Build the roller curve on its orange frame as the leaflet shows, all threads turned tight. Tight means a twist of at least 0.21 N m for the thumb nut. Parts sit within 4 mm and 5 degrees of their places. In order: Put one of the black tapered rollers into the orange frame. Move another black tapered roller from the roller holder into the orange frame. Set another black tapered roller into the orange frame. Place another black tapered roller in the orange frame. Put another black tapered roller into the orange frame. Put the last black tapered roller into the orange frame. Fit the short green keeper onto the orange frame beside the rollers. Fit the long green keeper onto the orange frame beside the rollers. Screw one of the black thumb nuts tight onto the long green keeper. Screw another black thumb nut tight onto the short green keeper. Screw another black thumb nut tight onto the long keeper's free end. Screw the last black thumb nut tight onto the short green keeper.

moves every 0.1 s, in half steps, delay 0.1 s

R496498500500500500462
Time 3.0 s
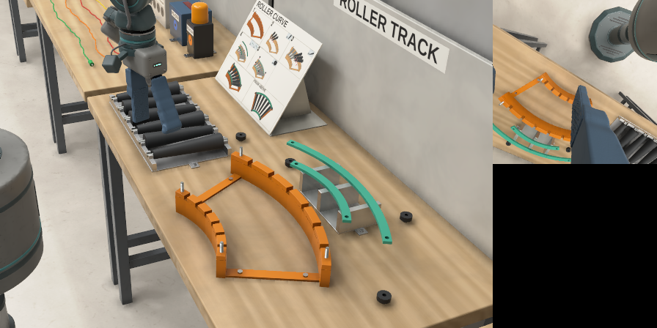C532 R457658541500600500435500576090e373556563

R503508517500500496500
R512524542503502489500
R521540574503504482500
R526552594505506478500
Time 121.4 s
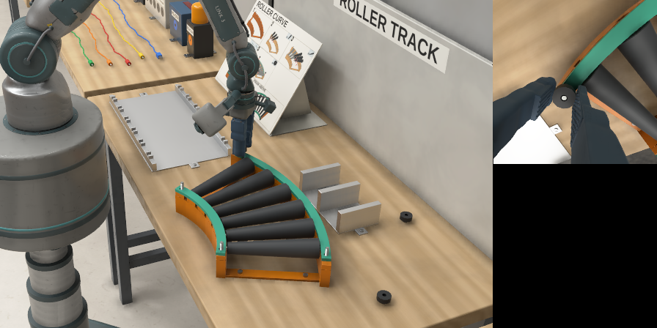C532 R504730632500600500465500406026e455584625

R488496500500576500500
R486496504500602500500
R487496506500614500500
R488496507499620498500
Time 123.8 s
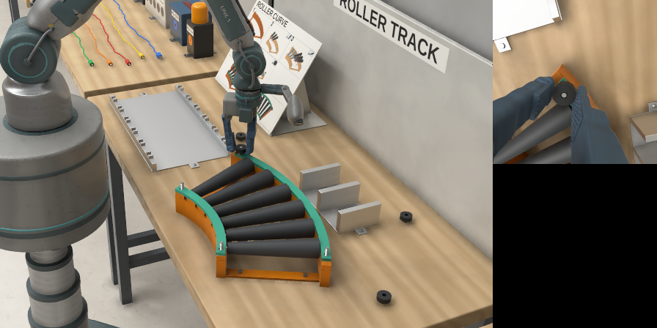C532 R508730634501600500599499485028e457585626

hold
R496498500501506502512
hold
hold
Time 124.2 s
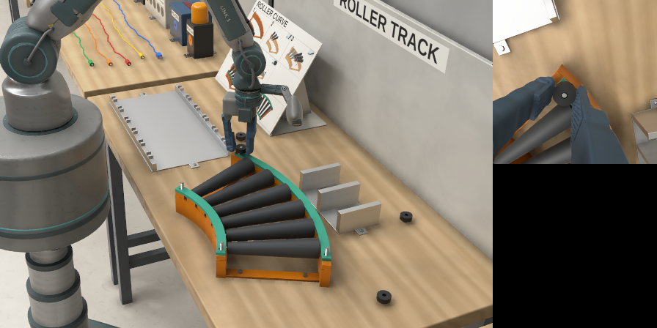C532 R508730634501600500599499483028e457585626

hold
hold
hold
R497486502500500500500
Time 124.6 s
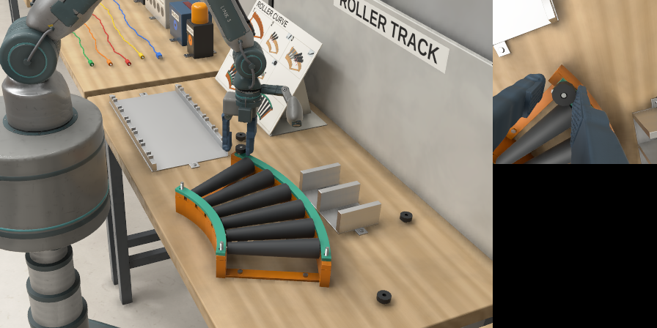C532 R508730634500600500598500482040e457585626

R498468504500498500500
R499454510500488500500
R498450520500470500500
R497460537500448500503
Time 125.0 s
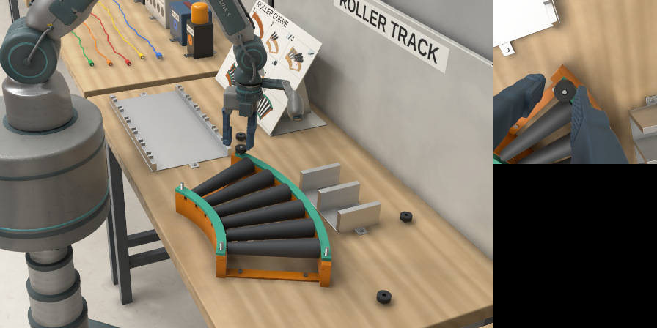C532 R508725635500600500599500485040e454583626

R495480555500428500500
R491496565498414501500
R491504569501408502500
R491504569501408502500
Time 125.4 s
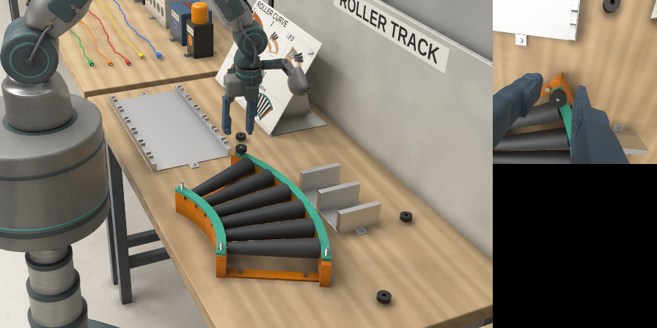C532 R508720645500600499594500533043e451581632

R489504569503406501500
R487504570502406499500
R487504570502406499500
R487504570503406501500
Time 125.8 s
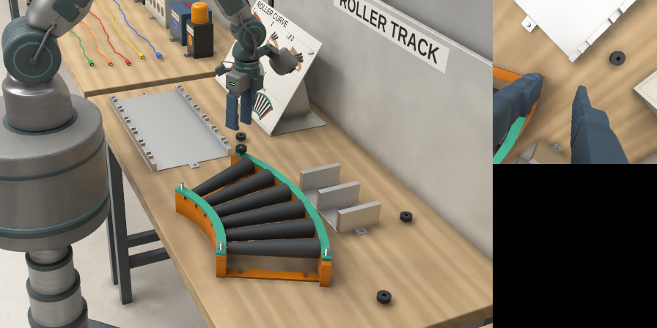C532 R506721659500600499552501585043e451583640

R486504568503406501500
R484504569503408501500
R484506569502410499500
R484514562502420499500
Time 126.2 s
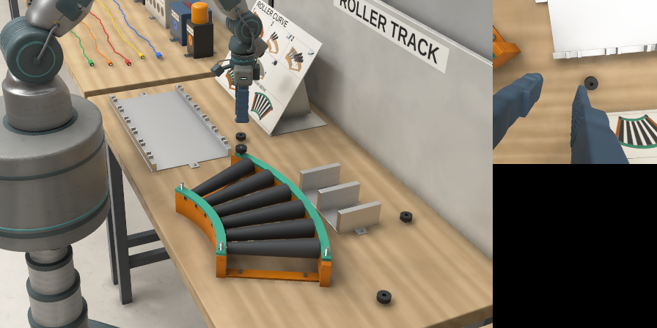C532 R504723674500600500487500599043e450585648

R488528548502436499500
R491544531501456502500
R492562514501478502500
R498564504
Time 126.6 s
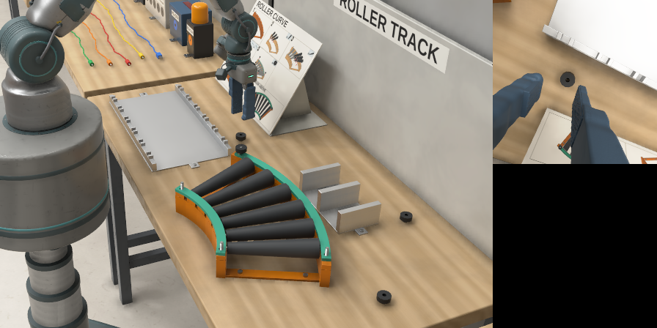C532 R501729685500600500442500582043e451590655

R497556499502500499500
R496536498
R496516498
hold
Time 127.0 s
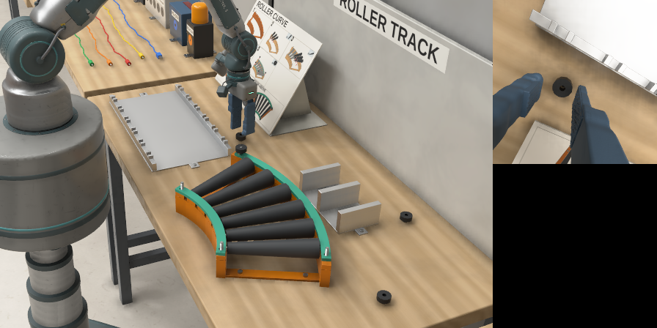C532 R501741685500600500440500580043e456597658

hold
R499510498
R501522497
R502526496
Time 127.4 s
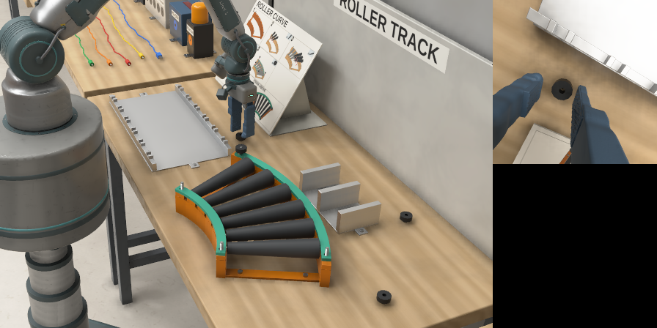C532 R501743685500600500440500580043e456598658

R502520496500500500460
R501512497500500500460
R499498498499500498460
R498472501
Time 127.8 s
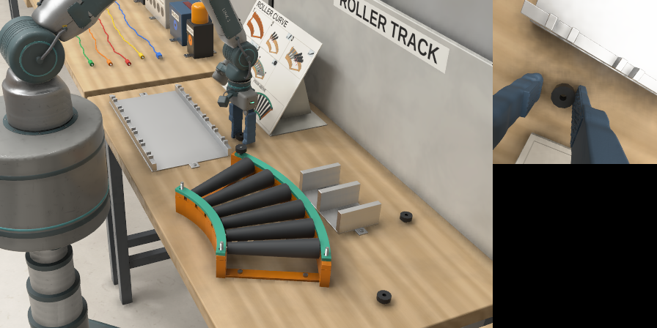C532 R502747684500600500440500580043e459602659

R498446501
R499420498
R499408494501498502500
R497410481501490502473
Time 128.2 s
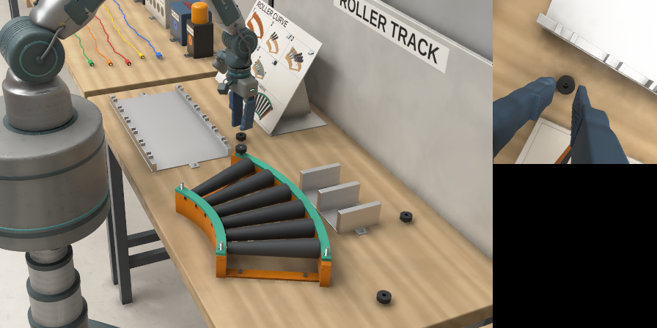C532 R502735684501600500440500580014e455595657

R494424461499478503500
R489448429499462503500
R484470404499448503500
R478486386499438503500
